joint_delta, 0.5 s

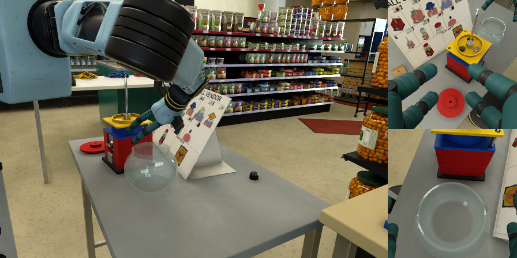R joints 93 110 -117 139 -70 50 -156, 292 -223 184, 13 66 -74, 98 -20 0, 112, tips 19 -73 127, 19 73 127, -19 73 127, -19 -73 127. L joints 122 105 -101 136 -52 68 -126, 349 216 384, 27 -71 -65, -94 -35 0, 32, tips 19 24 131, 19 -24 131, -19 -24 131, -19 24 131. Torso joints 702. Base. Camera -263 -770 432, 77 56 -30, 60 -80 3

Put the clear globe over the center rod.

R452401430473435359532500t500499501i500501500m500501500 Lt500500500i500499500m500500500r500500500
